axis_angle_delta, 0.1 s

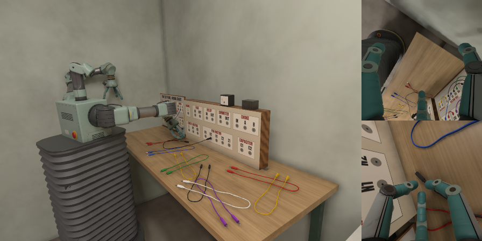R 586 -256 864, 12 -62 -77, -15 76 -64, 17, tips 0 -17 147, 14 8 146, -14 8 146. L 442 335 1151, 5 5 -100, 74 67 7, 142, tips 0 82 147, 71 -41 147, -71 -41 147. Base. Camera -491 -1162 1330, 74 63 -24, 63 -77 -6

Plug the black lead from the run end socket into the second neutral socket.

right position: 0.1 -0.2 -0.2; rotation: 0.73 0.54 0.43 0.1; gripper: 1.8; thumb: 0.0 -0.1 0.0; index: 0.1 0.1 0.0; middle: -0.1 0.1 0.0
left position: 0.1 0.2 -0.1; rotation: -0.80 0.50 -0.34 0.1
base: 0.0 0.0 0.0
